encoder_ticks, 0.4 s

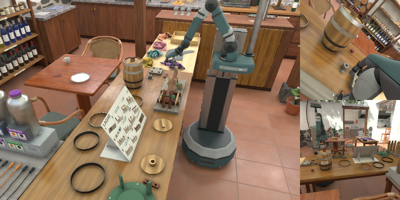R joints 96 27 131 -15 0, 28 -467 181, 0 0 -100, -10 -99 0, 37, tips 20 15 124, 15 90 126, 6 43 74. Torso joints 758. Base. Camera 1801 -206 1049, -79 -20 -57, -25 97 0
3137,2359,3540,1874,2052,37,20,15,124,15,90,126,6,43,74,758,0,0,2048

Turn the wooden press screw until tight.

3143,2342,3586,1845,2052,49,12,2,124,15,90,126,6,43,74,758,0,0,2048
